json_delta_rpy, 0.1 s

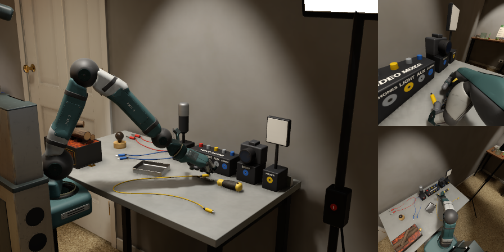R 526 -284 27, 55 17 -82, 30 -95 0, 21, tips 17 22 106, 17 72 107, 7 43 74. Camera -636 -1294 669, 70 66 -28, 69 -73 1

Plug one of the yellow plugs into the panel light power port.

{"arm": {"position": {"x": 3.9, "y": 1.2, "z": -6.0}}}
